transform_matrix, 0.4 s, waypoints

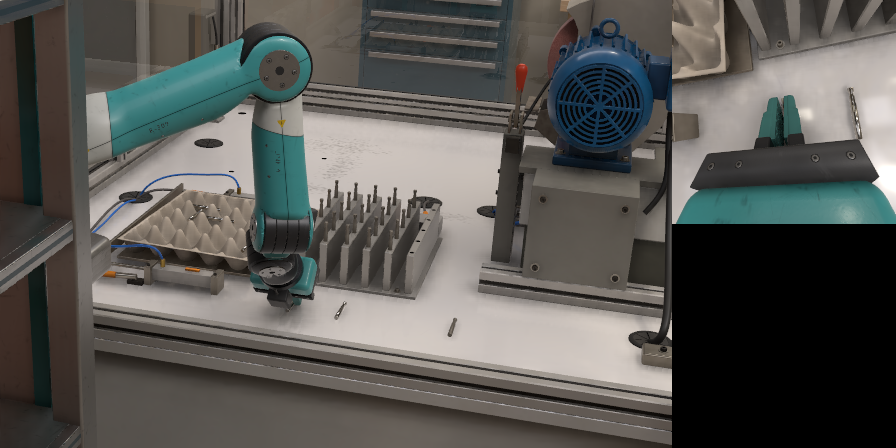R 581 -368 12, 74 0 -67, 0 -100 0, 5. Camera -1019 -806 756, 91 21 -35, 24 -97 5
matrix: 0.672 -0.003 0.740 0.581 -0.002 -1.000 -0.002 -0.368 0.740 0.000 -0.672 0.012; gripper: 0.005

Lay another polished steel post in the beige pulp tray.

matrix: 0.673 -0.008 0.740 0.584 -0.006 -1.000 -0.005 -0.365 0.740 -0.001 -0.673 0.042; gripper: 0.000
